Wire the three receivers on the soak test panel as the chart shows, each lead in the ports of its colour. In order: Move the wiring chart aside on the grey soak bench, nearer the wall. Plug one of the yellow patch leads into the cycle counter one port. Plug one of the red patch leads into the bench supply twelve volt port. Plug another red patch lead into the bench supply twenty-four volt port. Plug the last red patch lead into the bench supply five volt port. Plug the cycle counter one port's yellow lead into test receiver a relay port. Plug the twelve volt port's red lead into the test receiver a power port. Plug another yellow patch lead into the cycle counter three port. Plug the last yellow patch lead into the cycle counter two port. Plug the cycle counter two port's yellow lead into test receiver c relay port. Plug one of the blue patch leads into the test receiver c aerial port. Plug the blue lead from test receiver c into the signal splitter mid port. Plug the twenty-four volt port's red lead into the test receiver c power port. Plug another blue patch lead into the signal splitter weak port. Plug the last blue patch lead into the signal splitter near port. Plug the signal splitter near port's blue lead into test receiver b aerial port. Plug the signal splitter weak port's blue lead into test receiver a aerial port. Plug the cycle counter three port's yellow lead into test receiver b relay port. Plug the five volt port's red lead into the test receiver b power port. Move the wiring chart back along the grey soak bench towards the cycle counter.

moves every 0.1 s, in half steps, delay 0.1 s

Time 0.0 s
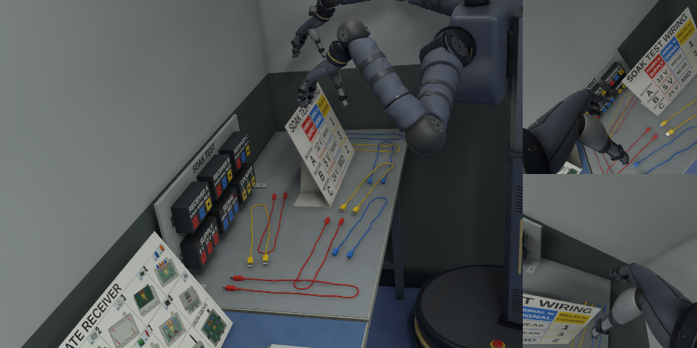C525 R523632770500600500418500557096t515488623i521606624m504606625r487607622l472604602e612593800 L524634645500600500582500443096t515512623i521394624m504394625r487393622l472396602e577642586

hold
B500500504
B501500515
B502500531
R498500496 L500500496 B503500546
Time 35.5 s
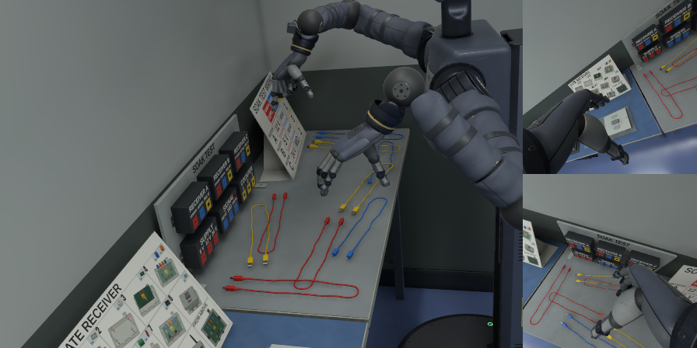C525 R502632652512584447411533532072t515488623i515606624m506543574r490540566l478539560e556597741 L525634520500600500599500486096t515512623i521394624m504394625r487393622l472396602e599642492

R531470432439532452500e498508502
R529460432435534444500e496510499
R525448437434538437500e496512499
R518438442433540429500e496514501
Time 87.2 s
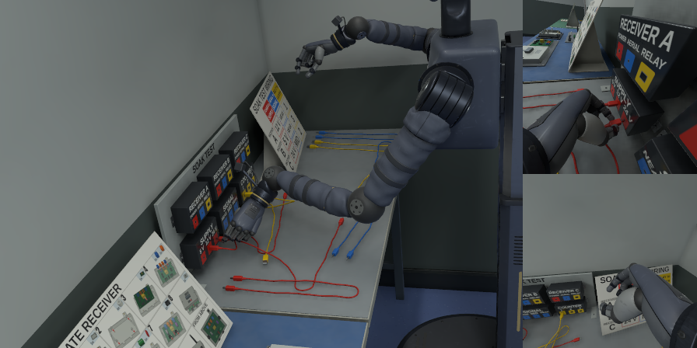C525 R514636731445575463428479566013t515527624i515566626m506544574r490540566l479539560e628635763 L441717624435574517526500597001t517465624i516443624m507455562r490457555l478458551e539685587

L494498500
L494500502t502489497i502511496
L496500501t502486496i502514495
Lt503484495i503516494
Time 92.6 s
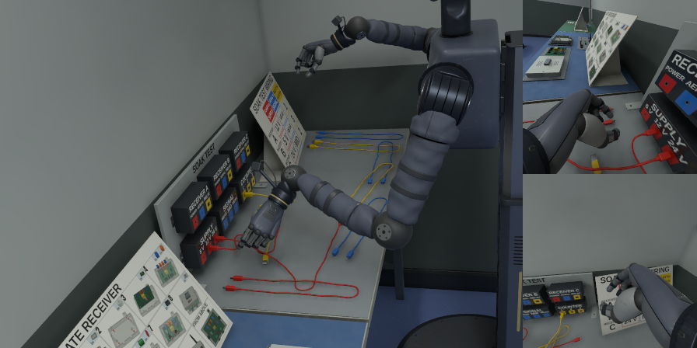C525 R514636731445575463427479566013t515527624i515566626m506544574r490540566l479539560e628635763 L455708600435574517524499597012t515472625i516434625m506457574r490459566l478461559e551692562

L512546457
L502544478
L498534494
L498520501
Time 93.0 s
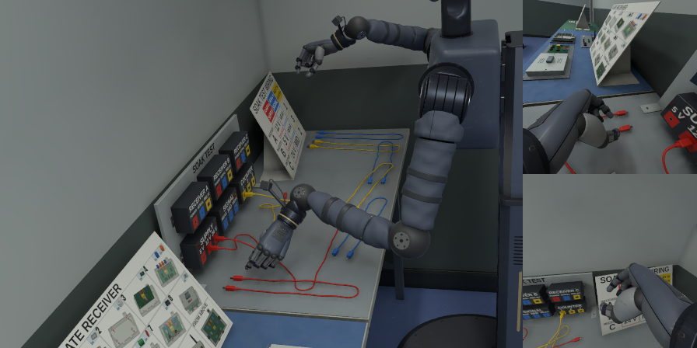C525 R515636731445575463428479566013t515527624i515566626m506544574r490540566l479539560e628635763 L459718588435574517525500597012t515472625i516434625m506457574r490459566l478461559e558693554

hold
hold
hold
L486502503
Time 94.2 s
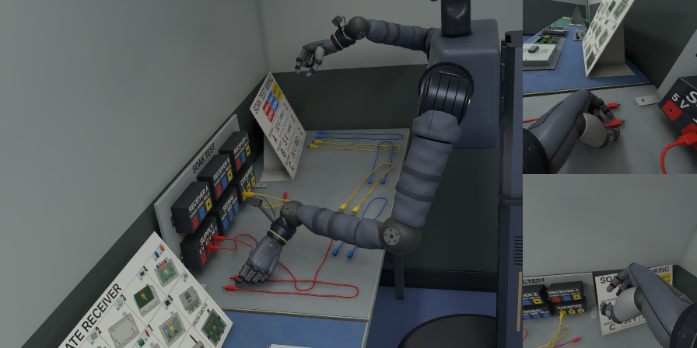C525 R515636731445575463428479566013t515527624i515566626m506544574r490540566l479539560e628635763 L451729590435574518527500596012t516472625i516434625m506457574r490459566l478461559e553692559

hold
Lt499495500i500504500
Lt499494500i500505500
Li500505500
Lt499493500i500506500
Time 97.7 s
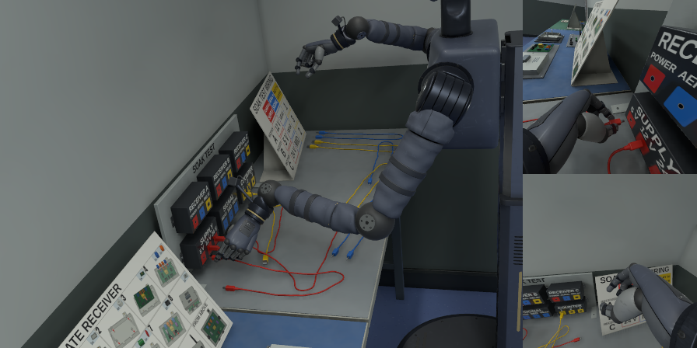C525 R514636731445575463428479566013t515527624i515566626m506544574r490540566l479539560e628635763 L438716600435574517526500597000t516462625i516441626m507455563r490457556l478458551e541687570

hold
hold
Li502513496
L498502501
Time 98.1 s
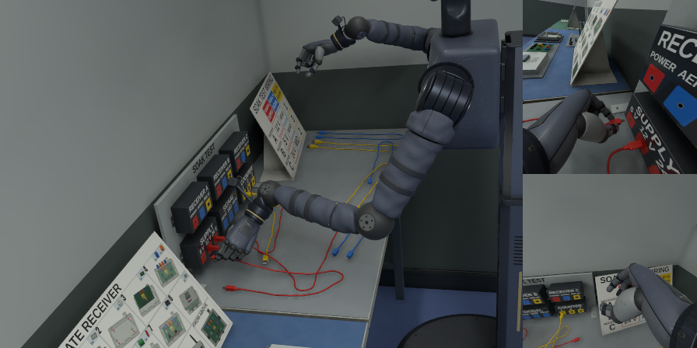C525 R514636731445575463428479566013t515527624i515566626m506544574r490540566l479539560e628635763 L437717600435574517526500597000t517463625i516441626m507455563r490457556l478458551e541687570

L490502502
L484502504
L485500506
L489500504
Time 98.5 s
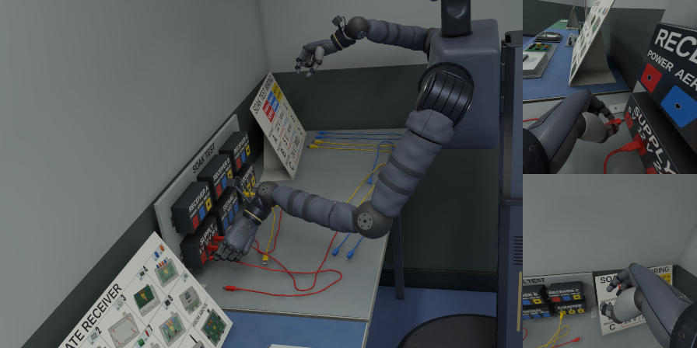C525 R514636731445575463428479566013t515527624i515566626m506544574r490540566l479539560e628635763 L436717600435574517526500597000t517463625i516441626m507455563r490457556l478458551e539686571

L491500503
L492500503
L494498502
L492500503t502485495i503516494
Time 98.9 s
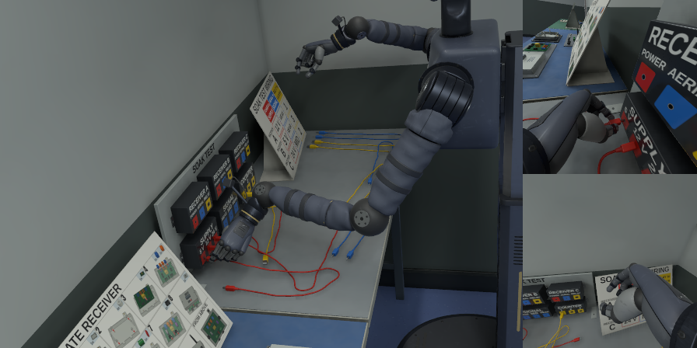C525 R515636731445575463428479566013t515527624i515566626m506544574r490540566l479539560e628635763 L434717601435574517526500597000t516463625i516441626m507455563r490457556l478458551e538685572

Lt502483494i503519493
Lt503480493i504521492
Lt503478491i504523490
Lt504476490i505525489
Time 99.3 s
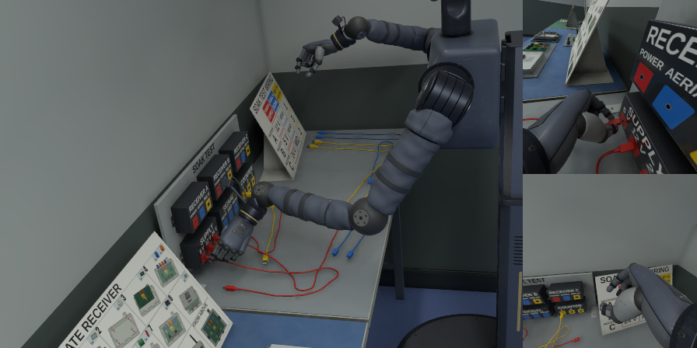C525 R515636731445575463428479566013t515527624i515566626m506544574r490540566l479539560e628635763 L433717601435574517526500597000t516462625i516441626m507455563r490457556l478458551e538685573

Lt503476490i502527488
Lt504476490
Li505526488
hold
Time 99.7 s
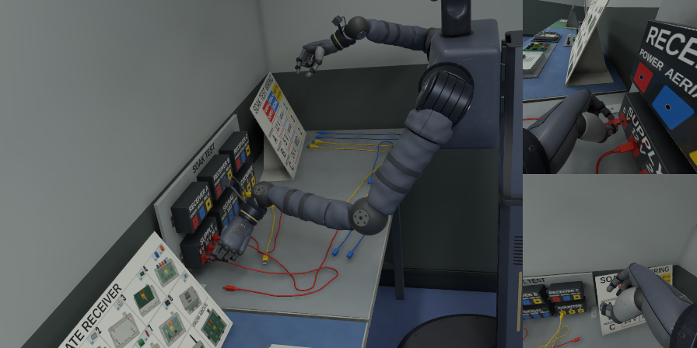C525 R515636731445575463428479566013t515527624i515566626m506544574r490540566l479539560e628635763 L433717601435574517525500597000t515462624i516441626m507455563r490457556l478458551e538685573

L496498501500498500500t505472487i506530485
L495496504500490500500t505470485i506532484
L495496508500484500500t505469485
L493498509502484499500
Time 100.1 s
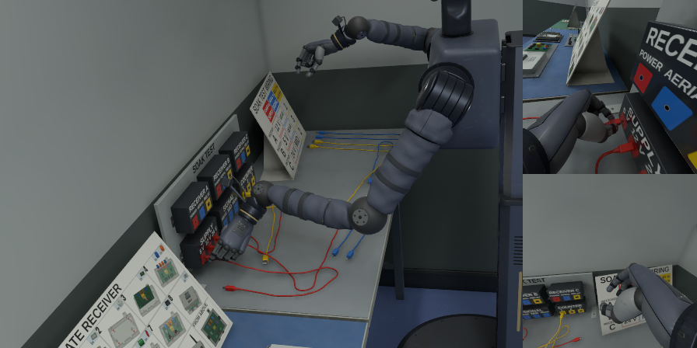C525 R515636731445575463428479566013t515527624i515566626m506544574r490540566l479539560e628635763 L433717601435574515523500597000t515462624i516442626m507455563r490457556l478458551e537685574

L490498508502486499500
L488500507503488501500
L487500505503494501500
L486498503503502501500
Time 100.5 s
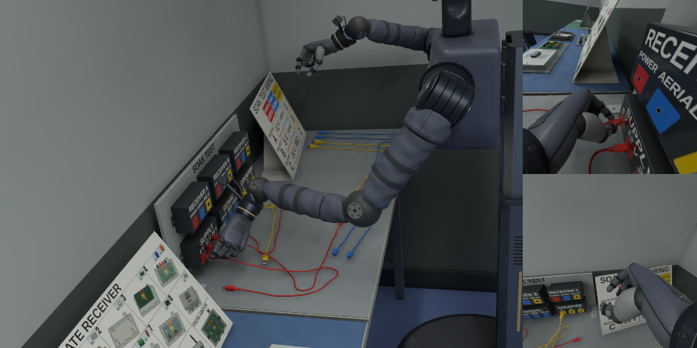C525 R515636731445575463428479566013t515527624i515566626m506544574r490540566l479539560e628635763 L433717602434575509512499599000t514461624i516441626m507455563r490457556l478458551e535683580

L484500504
L486500507500494500500t509470486
L487500511500488500500
L487502511501490502500
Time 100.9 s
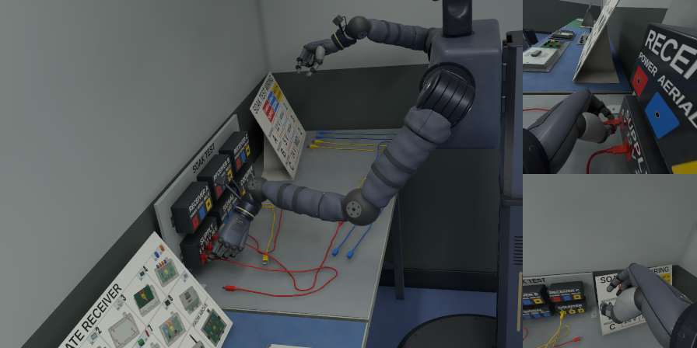C525 R515636731445575463428479566013t515527624i515566626m506544574r490540566l479539560e628635763 L432716602434575508510498599000t513461624i516441626m507455563r490457556l478458551e534682581

L486504507
L486504503501508502500
L490502502502516499500
L491502503502508499500
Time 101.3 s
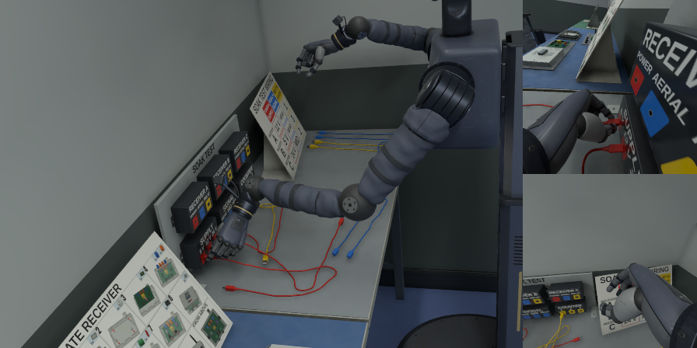C525 R515636731445575463428479566013t515527624i515566626m506544574r490540566l479539560e628635763 L431717602434574506507498600000t513461624i516441626m507455563r490457556l478458551e533681583

L489500506501498502500
hold
hold
Lt510471486
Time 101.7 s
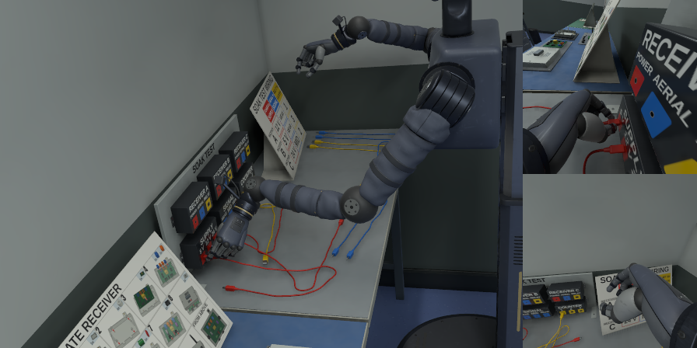C525 R515636731445575463428479566013t515527624i515566626m506544574r490540566l479539560e628635763 L431717602434574507509498600000t514461624i516441626m507455563r490457556l478458551e533681582

hold
L491500505
L500502500
L506502498e503504486
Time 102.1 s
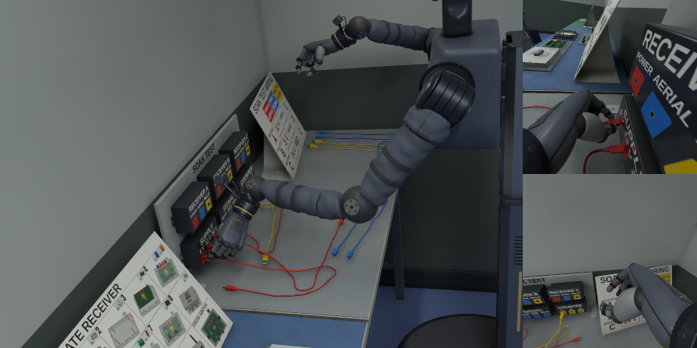C525 R515636731445575463428479566013t515527624i515566626m506544574r490540566l479539560e628635763 L431716602434574508509498600000t514461624i516441626m507455563r490457556l478458551e533681582

Le498500490
L500500500t506480492i503522491
Lt501495499i501505499
Lt500501500i501499500
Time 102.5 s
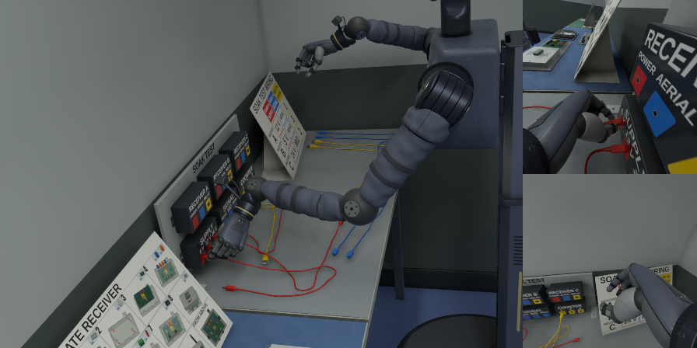C525 R514636731445575463428479566013t515527624i515566626m506544574r490540566l479539560e628635763 L432717602433574508510498600000t515461624i515441626m507455563r490457556l478458551e534682581

Lt500502500i501498500
Lt500503499i500497499
Lt500505499i499496499m500500501r500500501l500500501
Lt500508500i499495499m500501505r500503503l500502504
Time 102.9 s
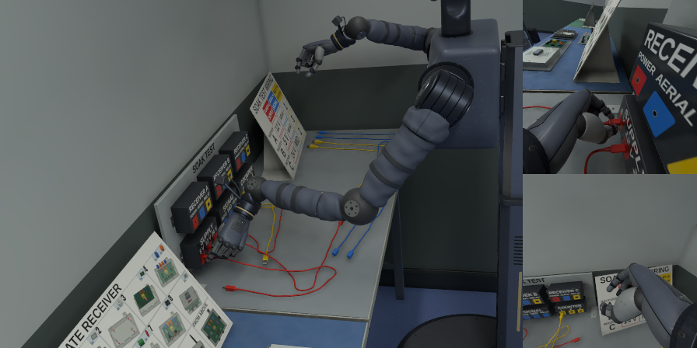C525 R514636731445575463428479566013t515527624i515566626m506544574r490540566l479539560e628635763 L432717602433574508510498600003t515464624i516438626m507455563r490457556l478458551e534682581

Li499497500m500501504r500502506l500501503
Lt500503501i499500500m500501507r500501504l501502505
Lt500501500m500500504r500500503l500500503
Lm499499504r500500502l500500503
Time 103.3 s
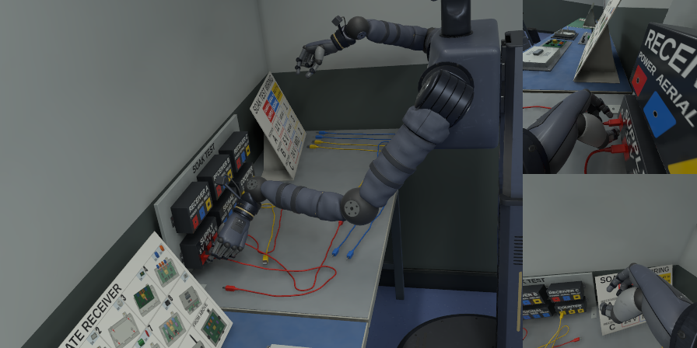C525 R514636731445575463428479566013t515527624i515566626m506544574r490540566l479539560e628635763 L432717602433574508509498600011t515471624i515434626m507456568r490459561l478460555e534682581

Li500501500m499500502r500500502l500500502
Lm500500502r500500502
Lm500500502r500500502
Lm500500502r500500502l501500501
L502494499m500500502
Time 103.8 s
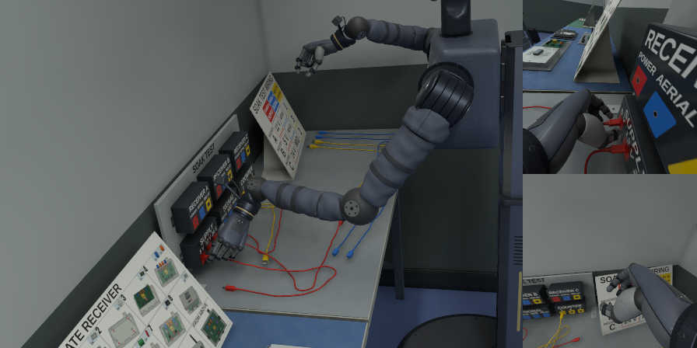C525 R514636731445575463428479566013t515527624i515566626m506544574r490540566l479539560e628635763 L432717602433574508509498600011t515471624i515435626m506456573r490459564l478460558e534682581

L511478496500504500500
L520458491497510499500l500501501
L525446487496522500500
L527438488496532500500
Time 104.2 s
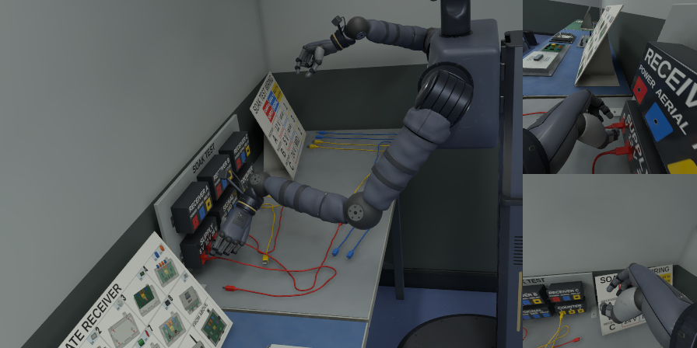C525 R514636731445575463427479566013t515527624i515566626m506544574r490540566l479539560e628635763 L434710601434575511515499599011t515471624i515435626m506457574r490459566l479461560e535683577

L530436489494536500500
L530436493494538502500
L530438495494538502500e512496429
L530436495494538502500e508490429
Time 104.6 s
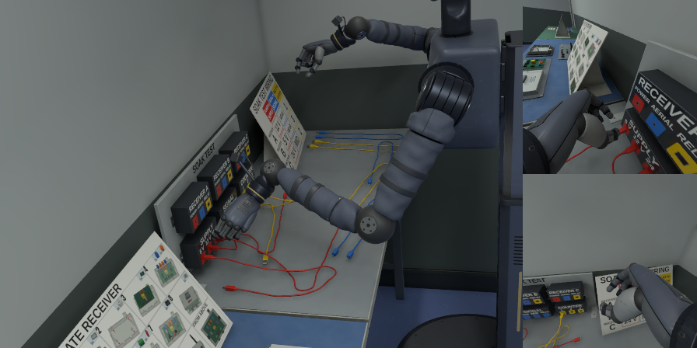C525 R514636731445575463427479566013t515527624i515566626m506544574r490540566l479539560e628635763 L441697600439575525541503591011t515471624i515435626m506457574r490459566l478461560e540685564

L530436495494536502500e507486433
L531436497495536504500e507482438
L529436498495536504500
L529436498495538504500
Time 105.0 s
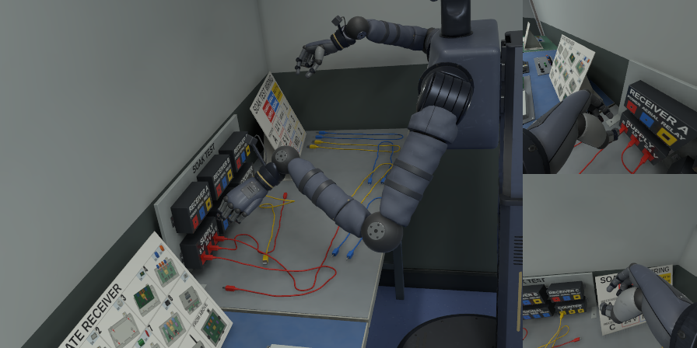C525 R514636731445575463427479566013t515527624i515566626m506544574r490540566l479539560e628635763 L447685600444575536561507579011t515471624i515435626m506457574r490459566l478461560e542683549

L529436498495538504500
L531436497495536504500
L531436497495536504500e499460441
L529436498497538503500e499456441
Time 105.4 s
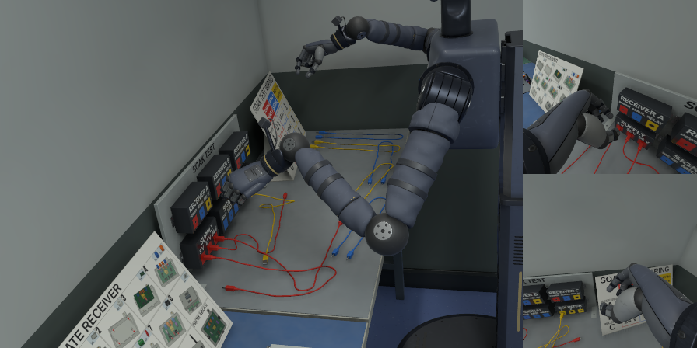C525 R514636731445575463427479566013t515527624i515566626m506544574r490540566l479539560e628635763 L455669600455575548581513557011t515471624i515435626m506457574r490459566l478461560e542677537

L529436498498538505500e501454444
L529436498498536505500e504454447
L529436498498536505500
L529436498498536505500
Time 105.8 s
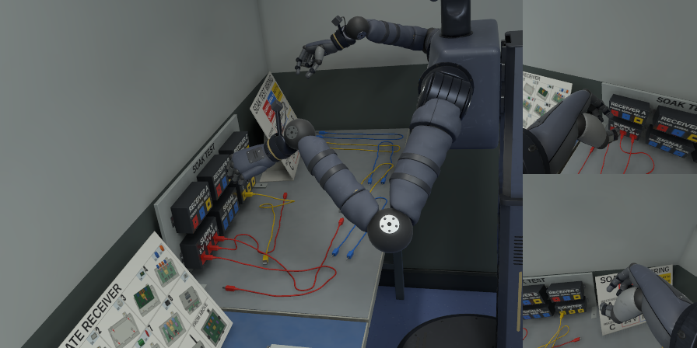C525 R514636731445575463427479566013t515527624i515566626m506544574r490540566l479539560e628635763 L461656600467575557593517533011t515471624i515435626m506457574r490459566l478461560e542667525

L532434499498534505500
L532432499500528504500
L530436500501516502500
L526448501
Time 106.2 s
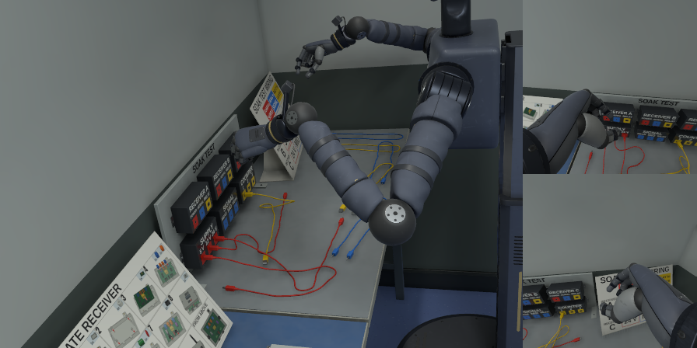C525 R514636731445575463428479566013t515527624i515566626m506544574r490540566l479539560e628635763 L469642600477575562597521511011t515471624i515435626m506457574r490459566l478461560e542657518

L515472501
L504492500500500500500
hold
hold
B499500501
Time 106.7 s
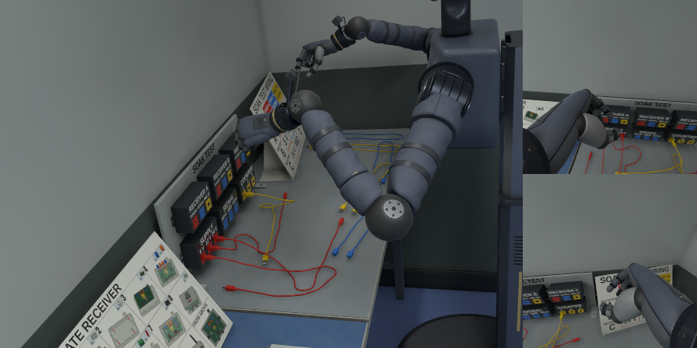C525 R514636731445575463428479566013t515527624i515566626m506544574r490540566l479539560e628635763 L471636600478575562597521510011t515471624i515435626m506457574r490459566l478461560e541654517

B492500506
B479500515
B466499526
L512494492 B455499535
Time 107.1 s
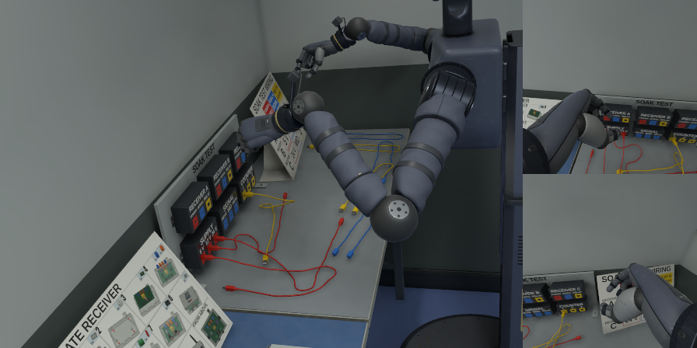C525 R515637729446575462426480564013t515527624i515566626m506544574r490540566l479539560e630635762 L474637597477575562597520512011t515471624i515435626m506457574r490459566l478461560e546654514

R510494492 B447498541
L505498496 B440497545
R500500500 B436497549
L502498502 B435497547
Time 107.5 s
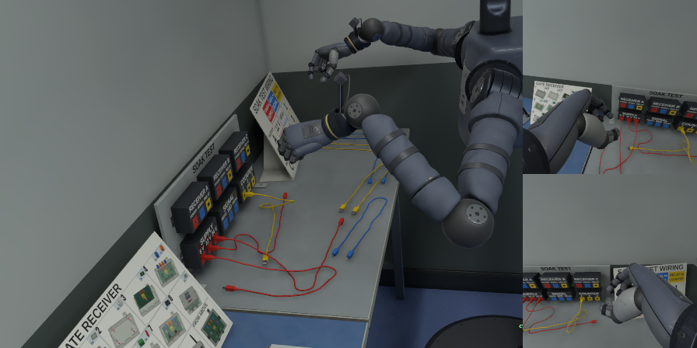C525 R525636709451575456419479555013t515527624i515566626m506544574r490540566l479539560e634635756 L501637573469575559595520523011t515471624i515435626m506457574r490459566l478461560e581654500

B437497546
B442497543
B450498537
B459499529
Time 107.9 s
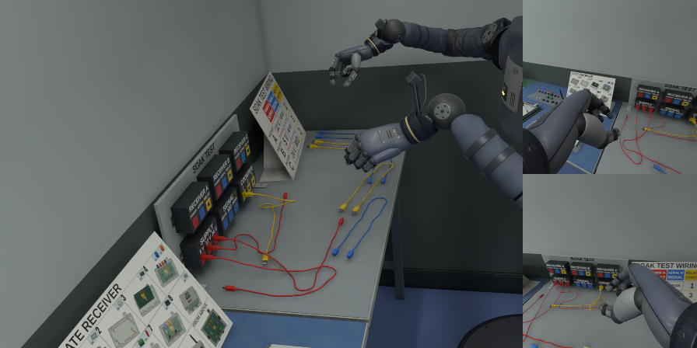C525 R541636688457575450412479543013t515527624i515566626m506544574r490540566l479539560e641636750 L536636550461575554591521536011t515471624i515435626m506457574r490459566l478461560e625654489

B470499521
R494504504 B483499513
L492502502 B497500507
L490504502 B510500512
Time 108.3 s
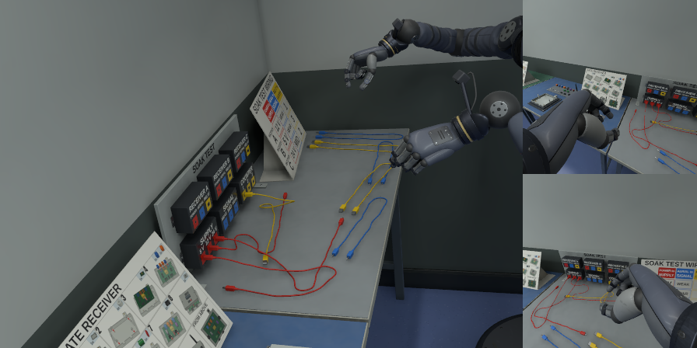C525 R550636679460575447410479537013t515527624i515566626m506544574r490540566l479539560e645635748 L554636541457575551588521543011t515471624i515435626m506457574r490459566l478461560e647654486

B522500528
L492504498 B533501545
R494502494 L496504494 B543502559
B550503567
